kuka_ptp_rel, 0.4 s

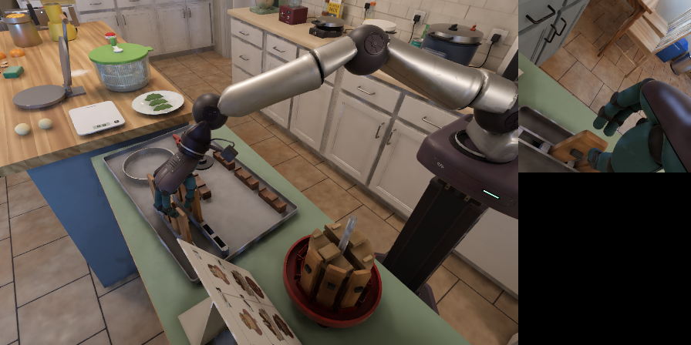R joints 44 74 36 41 -12 41 -40, 730 -319 1027, 0 0 -100, 99 11 0, 21, tips 15 29 124, 23 65 125, 6 65 125, -10 40 66, -21 39 59. Torso joints 831. Base. Camera 852 142 1536, -45 -60 -66, -82 58 4

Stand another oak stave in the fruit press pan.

PTP_REL {A1 -0.12, A2 1.71, A3 -0.06, A4 -0.52, A5 0.04, A6 -1.07, A7 -0.79}
GRIP(21.9)
